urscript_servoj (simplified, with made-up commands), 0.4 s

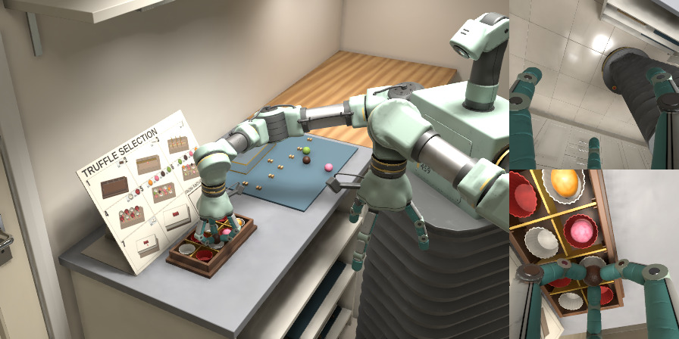R joints 72 37 -71 80 -145 118 98, 573 -255 897, -1 0 -100, 13 99 0, 20, tips 0 -20 132, 15 8 132, -15 9 132. L joints 114 43 -85 113 -111 128 -62, 410 194 1158, 0 0 -100, 0 -100 0, 142, tips 0 82 147, 71 -41 147, -71 -41 147. Torso joints 379. Base. Camera 946 860 1786, -34 -79 -50, -92 40 0
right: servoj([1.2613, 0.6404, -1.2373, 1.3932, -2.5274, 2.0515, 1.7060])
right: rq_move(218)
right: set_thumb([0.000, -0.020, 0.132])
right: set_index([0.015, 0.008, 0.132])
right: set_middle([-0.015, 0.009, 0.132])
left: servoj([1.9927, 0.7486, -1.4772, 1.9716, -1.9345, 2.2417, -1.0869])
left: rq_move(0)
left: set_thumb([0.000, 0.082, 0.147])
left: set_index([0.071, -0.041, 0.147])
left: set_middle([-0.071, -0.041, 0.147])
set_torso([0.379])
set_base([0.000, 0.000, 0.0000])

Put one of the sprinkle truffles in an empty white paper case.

right: servoj([1.2349, 0.6358, -1.2316, 1.3848, -2.5296, 2.0154, 1.7223])
right: rq_move(244)
right: set_thumb([0.000, -0.016, 0.130])
right: set_index([0.011, 0.006, 0.130])
right: set_middle([-0.012, 0.006, 0.130])
left: servoj([1.9927, 0.7489, -1.4776, 1.9703, -1.9344, 2.2417, -1.0883])
